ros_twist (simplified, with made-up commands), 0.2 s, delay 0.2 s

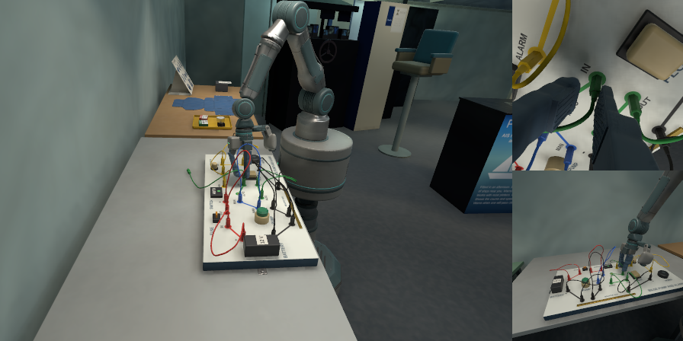R 246 426 77, -14 22 -97, -83 -56 0, 20. Base. Camera 5 1490 629, 17 -88 -44, -97 -22 7

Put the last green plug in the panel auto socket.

twist: {linear: {x: 0.052, y: -0.062, z: 0.229}, angular: {x: -0.11, y: -0.11, z: 0.09}}
gripper: {position: 0.055}
cmd_vel: {linear: {x: 0.000, y: 0.000}, angular: {z: 0.00}}
